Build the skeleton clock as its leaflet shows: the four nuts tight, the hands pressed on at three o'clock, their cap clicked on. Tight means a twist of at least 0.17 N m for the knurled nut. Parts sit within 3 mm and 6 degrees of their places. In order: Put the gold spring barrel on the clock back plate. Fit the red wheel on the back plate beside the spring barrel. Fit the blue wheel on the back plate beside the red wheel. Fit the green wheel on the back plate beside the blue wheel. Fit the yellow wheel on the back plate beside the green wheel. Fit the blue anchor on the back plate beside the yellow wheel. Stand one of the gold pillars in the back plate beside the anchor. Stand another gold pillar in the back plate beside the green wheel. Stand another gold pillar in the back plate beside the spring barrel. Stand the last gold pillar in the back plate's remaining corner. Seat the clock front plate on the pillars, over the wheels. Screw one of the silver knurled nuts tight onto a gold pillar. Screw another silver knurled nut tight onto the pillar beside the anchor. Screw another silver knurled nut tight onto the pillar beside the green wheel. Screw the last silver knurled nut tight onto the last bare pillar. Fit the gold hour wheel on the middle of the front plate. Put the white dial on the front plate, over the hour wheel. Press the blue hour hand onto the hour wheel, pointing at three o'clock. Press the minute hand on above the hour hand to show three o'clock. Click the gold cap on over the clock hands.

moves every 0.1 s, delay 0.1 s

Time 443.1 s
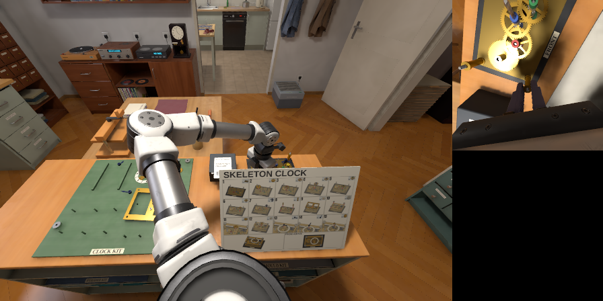C545 R533651364499600502559502419015e457561326

R500504500
R500502500
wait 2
R500501500500500500510
hold
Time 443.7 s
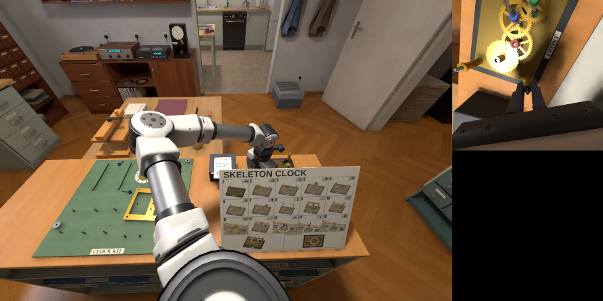C545 R533652365499600502559503419015e458563327

hold
hold
hold
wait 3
R500487500
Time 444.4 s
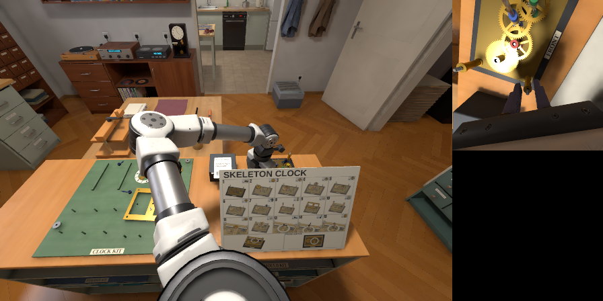C545 R533653364499600502559503419025e458563327

R497475499500498500500
R484468496501492500500
R470471492501486501500
R457481489500482501500
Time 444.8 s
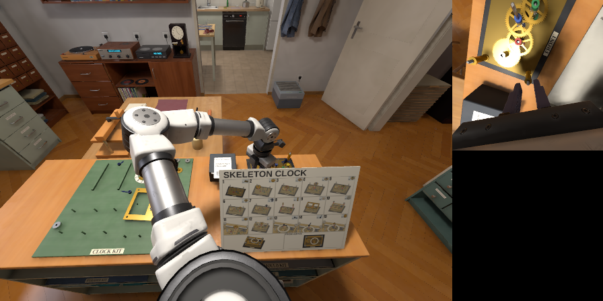C545 R529643363498600503564503424025e452555322

R450493487500481501500
R446499487500481500500
R446500487500481501500
R446500487500481501500
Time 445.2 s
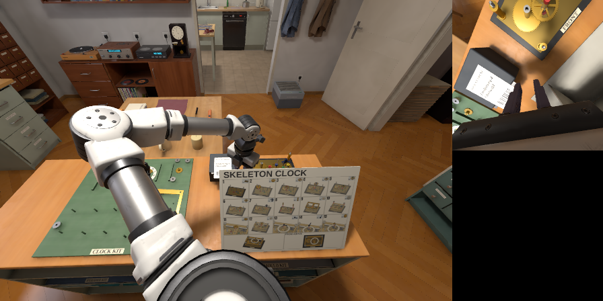C545 R512640359497600503580504441025e441551312

R447500487500481501500
R446500486500481501500e471498460
R447500486500481501500e469512459
R447501485500482501500e471512457
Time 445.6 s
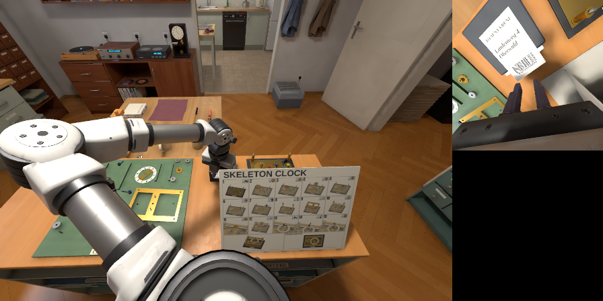C545 R486640352495600502595505468025e425550292

R447500485500482501500e478504458
R447500484499483501500
R448500484499485501500
R448501483500491500500
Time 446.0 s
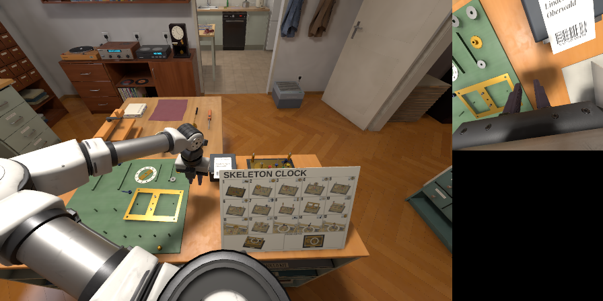C545 R467640347494600501599506490025e419551278

R448500483500496500500
R447500482
R449500483
R453501484
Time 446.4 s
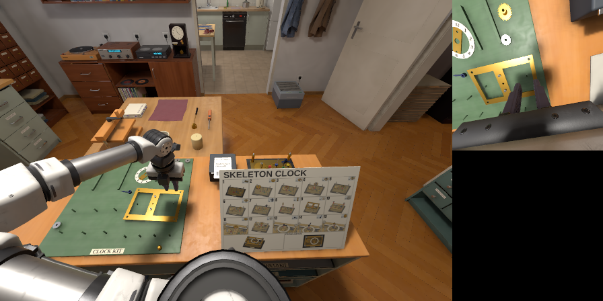C545 R445640339494600500600506498025e414550262

R460503486
R471507490
R482510494
R491509498
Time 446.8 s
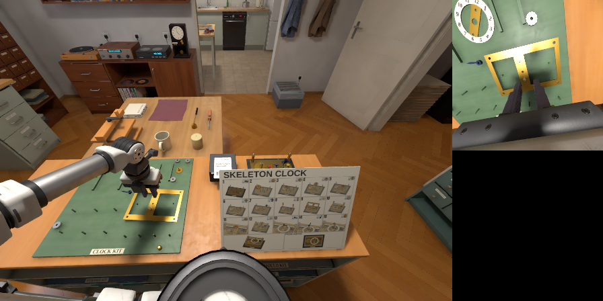C545 R428642333494600500600506498025e413552250

R496505499
hold
hold
hold
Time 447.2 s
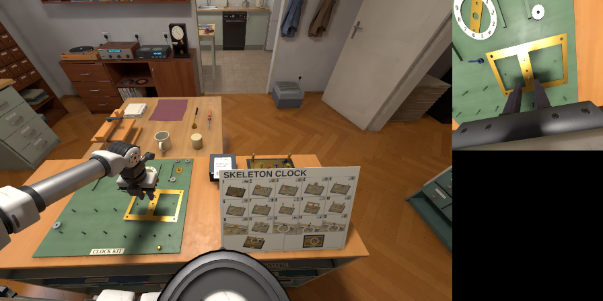C545 R426643332494600500600506498025e413553250

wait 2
R500512501501500500517
R499525502
R498534503501500501500
R498533503
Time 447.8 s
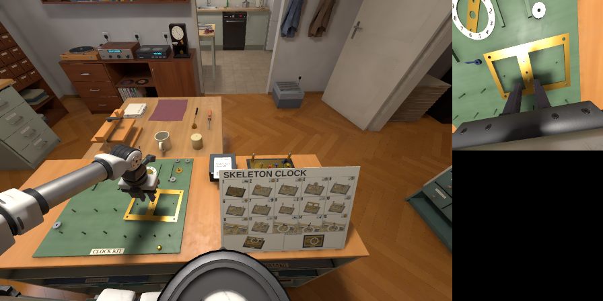C545 R426650333494600501600506498035e412558252

R499527502
R499519501
R499510501
hold
